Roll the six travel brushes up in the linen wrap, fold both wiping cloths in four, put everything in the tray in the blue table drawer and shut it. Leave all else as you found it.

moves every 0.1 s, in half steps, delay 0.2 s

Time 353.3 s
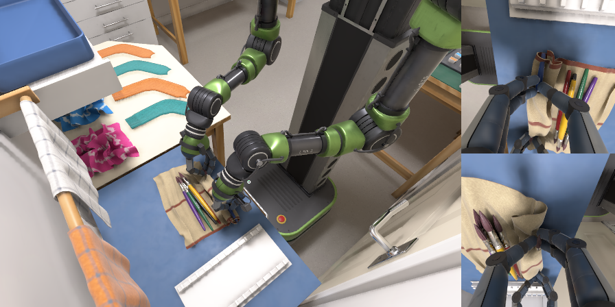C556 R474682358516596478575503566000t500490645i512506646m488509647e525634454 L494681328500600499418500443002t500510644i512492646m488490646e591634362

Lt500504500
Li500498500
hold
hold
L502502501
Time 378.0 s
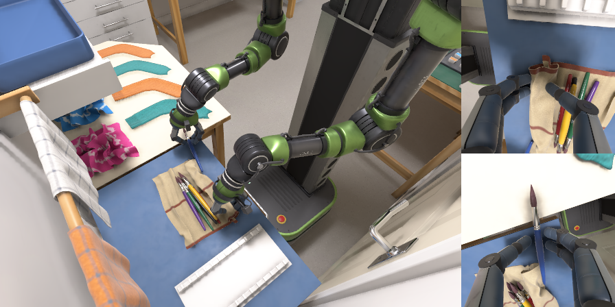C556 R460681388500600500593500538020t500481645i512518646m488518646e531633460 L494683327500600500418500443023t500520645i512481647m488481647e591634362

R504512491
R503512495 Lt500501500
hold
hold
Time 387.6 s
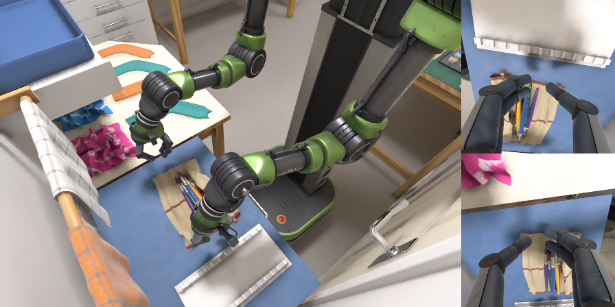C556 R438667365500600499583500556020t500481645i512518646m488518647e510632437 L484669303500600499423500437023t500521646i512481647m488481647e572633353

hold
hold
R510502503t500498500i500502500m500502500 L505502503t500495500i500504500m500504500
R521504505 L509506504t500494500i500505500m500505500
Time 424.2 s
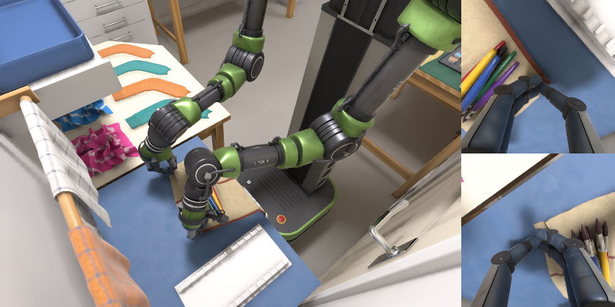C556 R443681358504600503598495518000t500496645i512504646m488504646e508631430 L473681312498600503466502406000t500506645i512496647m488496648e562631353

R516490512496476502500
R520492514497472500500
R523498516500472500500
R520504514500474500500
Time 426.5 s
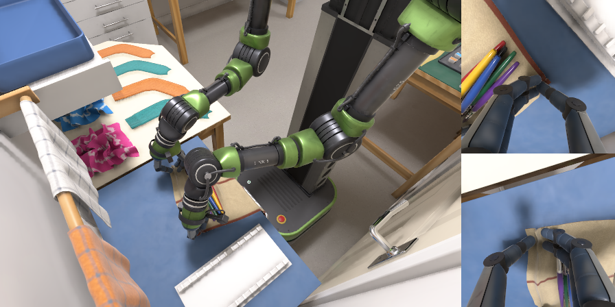C556 R449683362502600501589497545007t500488645i512512647m488512647e514633438 L473681312498600503466502406000t500506645i512496647m488496648e562631353

Rt500503501i500495500m500495500
Rt500504501i500495500m500495500
Rt500504500i500495500m500495500
Rt500499500i500494500m500494500
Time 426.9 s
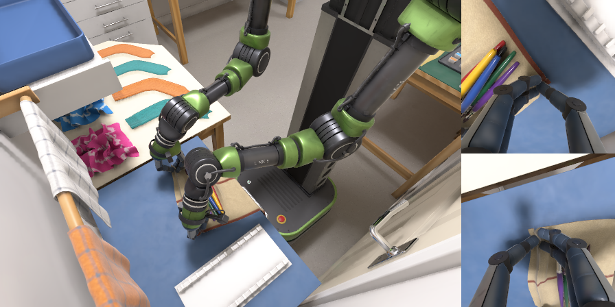C556 R449683362503600501589497545000t500493645i512507647m488507647e514633438 L473681312498600503466502406000t500506645i512496647m488496648e562631353

Rt500502499i500495499m500495499
Rt500509496i500493496m500492496
Rt500515493i500489494m500489494
Rt500519491i500486493m500486493
hold
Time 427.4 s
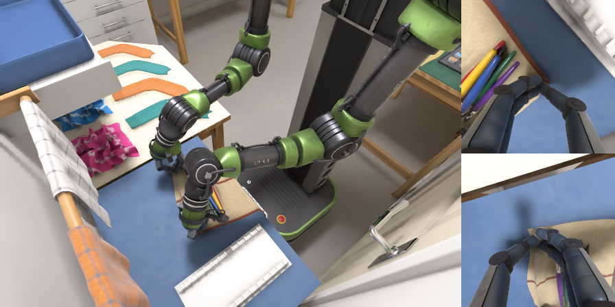C556 R449683362503600502589497545000t500493646i512505647m488505647e514633438 L473681312498600503466502406000t500506645i512496647m488496648e562631353

hold
Rm500486493
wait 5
R500504500
R498502499500498500500
R493498495499498502500 L498500499
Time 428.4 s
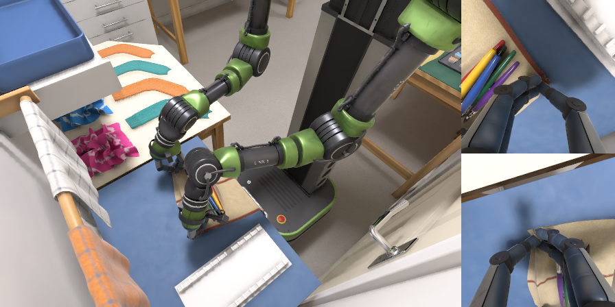C556 R449683362503600502589497545000t500494645i512505647m488505647e514633438 L473681312498600503466502406000t500506645i512496647m488496648e562631353

R489494495
R484494491499496502500 L497500498
R483492490499494502500 L498500496
R483494490499494502500 L498498496500502500500
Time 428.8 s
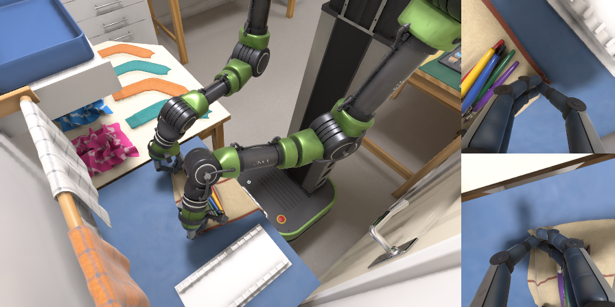C556 R447683361502600501589497545000t500494646i512506647m488505647e513633438 L472681312498600503466502406000t500506645i512496647m488496648e562631353

R483494490499494502500 L498498496
R481496489499494502500 L498498496500504500500
R481498489499494502500 L498500496500504500500
R481498489499494502500 L496500495500504500500
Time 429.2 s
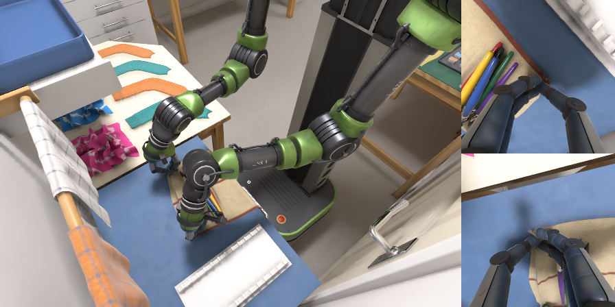C556 R444682359502600501587498549000t500494646i512506647m488505647e511632435 L472681311498600503465502406000t500506645i512496647m488496648e561630352

R483498490499494502500 L496500495
R483498490499494502500 L495498494500502500500
R483498490499494502500 L492498494500502500500
R481498489 L489498492
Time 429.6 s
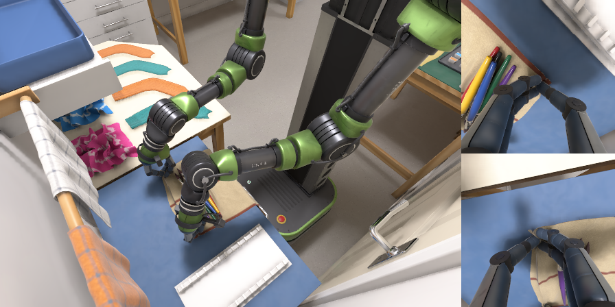C556 R440682357501600500585499552000t500494646i512506647m488505647e509632433 L471681310498600503464502407000t500506645i512496647m488496648e560630352

R482498487499496502500 L487498491499502502500
R482500487 L488498489
R482500487 L488500489
R482496487 L486500488
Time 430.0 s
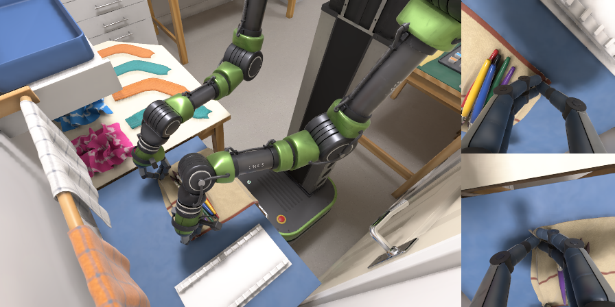C556 R437681354500600500584500555000t500494646i512506647m488505647e507631431 L469681309498600503463502407000t500506645i512496647m488496648e558629351

R484498488 L484500488
R483498490 L482498487
R481498489 L482498487
R482498487 L483498486
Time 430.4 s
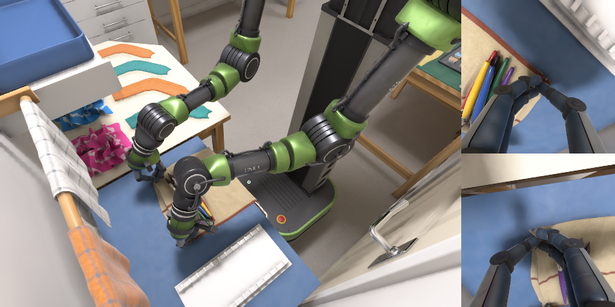C556 R433682352500600500583500555000t500494646i512506647m488505647e503629427 L465681306498600503462502407000t500506645i512496647m488496648e555628349

R484498488 L485498487
R482498487 L485500487
R483498490 L482498487500502500500
R482498487 L482498487
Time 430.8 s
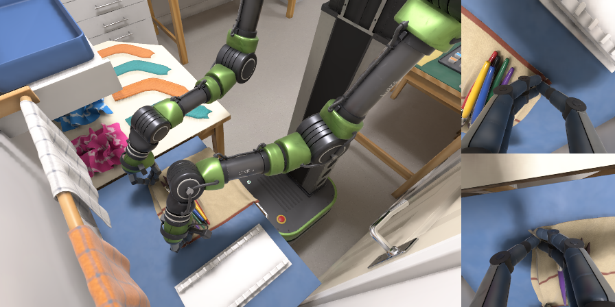C556 R430682350500600500583500555000t500494646i512506647m488505647e501628425 L463681304498600503462502407000t500506645i512496647m488496648e552627348

R482498487 L484498488
R484500488 L485498487
R484498491 L486500488
R487498494 L487498491
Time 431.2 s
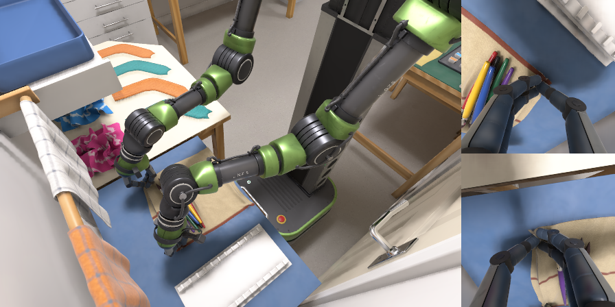C556 R426682347500600500583500555000t500494646i512506647m488505647e498626422 L459681301498600503461502408000t500506645i512496647m488496648e548624346

R492498494 L492498494
hold
hold
hold
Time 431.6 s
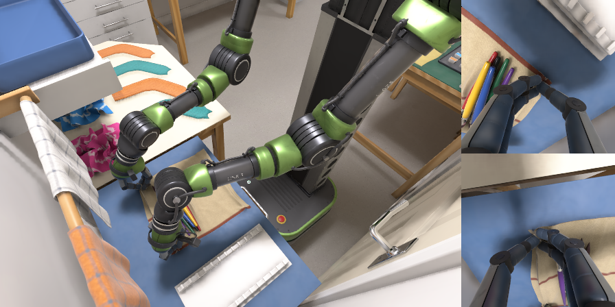C556 R424682345500600500583500555000t500494646i512506647m488505647e496625420 L456681299498600503461502408000t500506645i512496647m488496648e546623345

R503496502 L504496501497500500500
R504494505499500502500 L505494503497502500500
R507492507498498503500 L508490506496506502500
R509488509497498505500 L510488507495508504500
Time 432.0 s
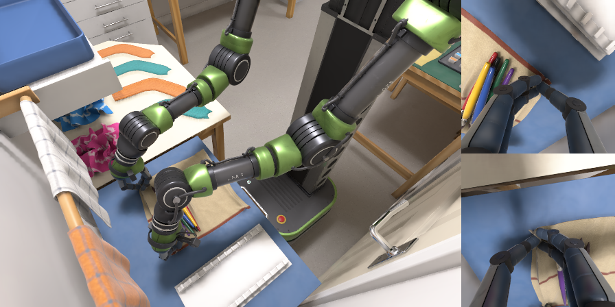C556 R424681345500600500583500555000t500494646i512506647m488505647e496625420 L457681299498600502461501408000t500506645i512496647m488496648e546623345

R513486509495498507500 L513486506492510504500
R515484510495498507500 L514484508492510504500
R514486512495500507500 L516484509492510504500
R514488512495500507500 L515484510492510504500
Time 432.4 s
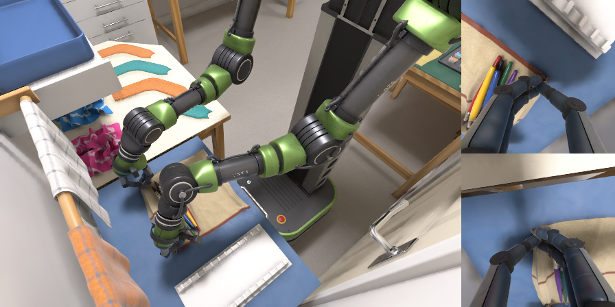C556 R425679346497600497583504556000t500494646i512506647m488505647e498627423 L458679300496600499457497410000t500506645i512496647m488496648e549625346

R514488512495500507500 L517488510492510504500
R515490513497498508500 L517490510493510507500
R516492512496498509500 L519492511493510507500
R518494513494500508500 L519492511493510507500
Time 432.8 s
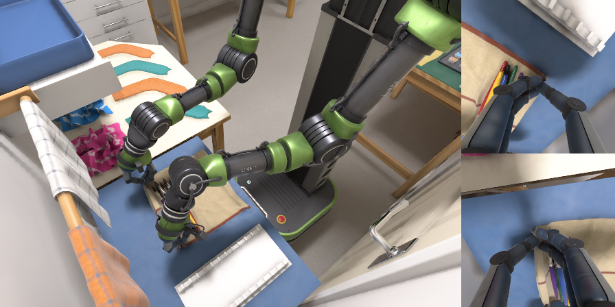C556 R428677348493600494582509556000t500494646i512506647m488505647e502629426 L461677302493600494451492413000t500506645i512496647m488496648e554628349

R518494513494500508500 L520494509494510505500
R517496514495500507500 L520496509494508505500
R515496513495500507500 L519496511494508505500
R515498513495500507500 L521496512494508505500
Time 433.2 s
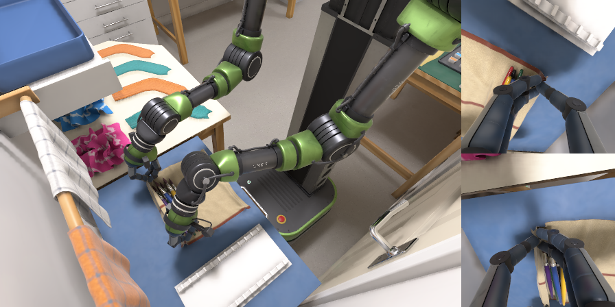C556 R430676350488599491581515556000t500494646i512506647m488505647e506631431 L464676304488599491446486417000t500506645i512496647m488496648e561630351

R515496513495500507500 L519496511495508507500
R517498514497500505500 L521498512497508505500
R517498514497500505500 L519500511495506504500
R518500513498500503500 L519500511495506504500
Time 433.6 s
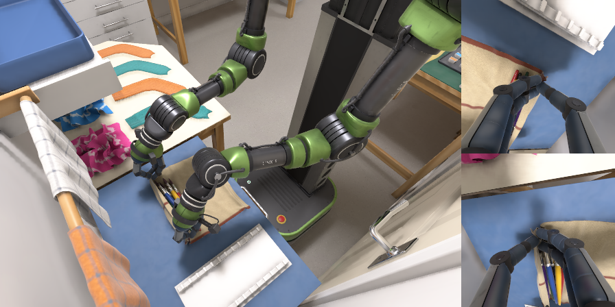C556 R433676352484598488581520556000t500494646i512506647m488505647e510632435 L467675306484598488443481420000t500505645i512497647m488496648e567632354

R516500512498500503500 L519502511496506502500
R516500512498500503500 L518500513498506503500t500487493i500511495
R516500512498500503500 L520500514498504503500m500512494
R516498512498500503500 L520500514498504503500
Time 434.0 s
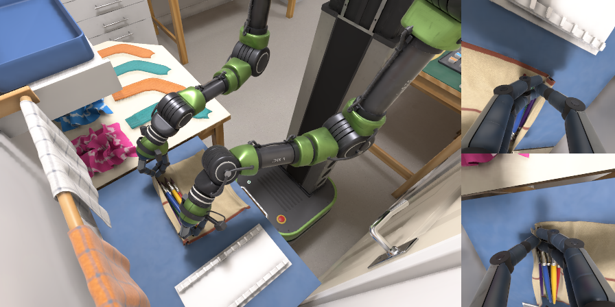C556 R436676355481597487580523555000t500494646i512506647m488505647e514633440 L470675308481597486440478423000t500503644i512498646m488499646e573633356

R516498512 L518500513496504502500t500495498i500504498m500503497
R516498512498500503500 L516502512497504500500
R513500509 L513500509m500504497
R510502507 L510500507499502502500t500495498i500504498m500504498
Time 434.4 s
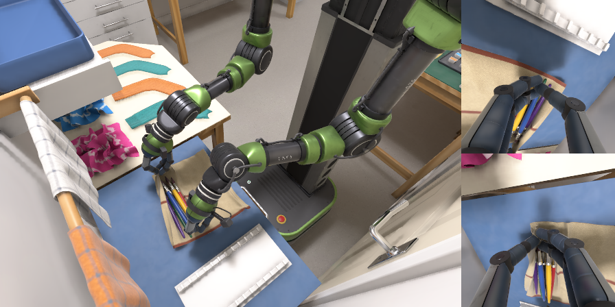C556 R438676356480597485580525555000t500494646i512506647m488505647e516634442 L473676310480597485439476425000t500503644i512498646m488498646e577634357

Lt500499500i500501500m500501500
hold
R502498501 Lt500501500i500501500m500501500
Li500500499m500501499
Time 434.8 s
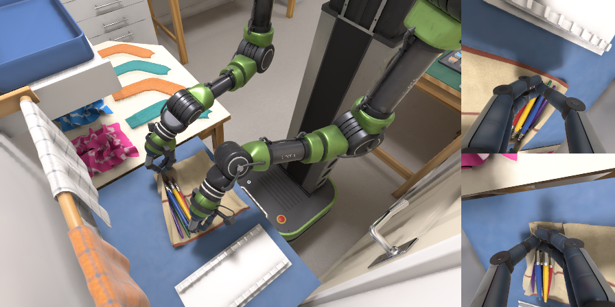C556 R440676357479597485579526555000t500494646i512506647m488505647e518634444 L474676311479597485438475426000t500504645i512496647m488496647e579634358

hold
Lt500499499i500501499
Lt500498499i500502499m500502499
hold
Lt500498500
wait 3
Lt500499500
hold
Li500501500
Lm500501500
hold
Lt500500499
hold
hold
Lt500499500i500502499m500502499
Lt500498500i500503499m500503499
hold
Li500502500m500502499
Lt500499500i500501500m500501500
hold
hold
Lt500499500i500501499m500501499
Lt500500499
Lt500500499
Lt500499500
Lt500498499i500502499m500502499
hold
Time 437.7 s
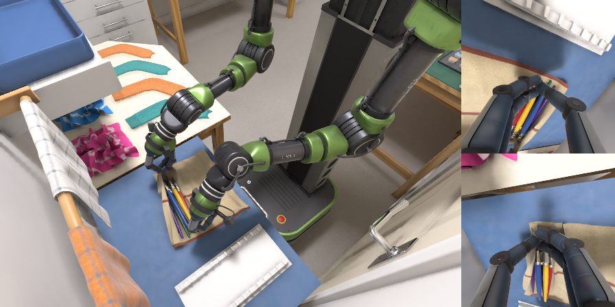C556 R440676357479597485579526555000t500494646i512506647m488505647e518634444 L474676311479597485438475426000t500504645i512496646m488496647e579634358

Lt500499499
Lt500498500
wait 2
Lt500499500i500501500
Lm500501500
hold
Lt500500499
Lt500500499
Lm500501499
Lt500499500m500502499
Lt500498500i500502499
hold
Lt500505499i500495500m500495500
hold
Lt500506499i500495500m500495500
Lt500508500i500497500
Lt500509501
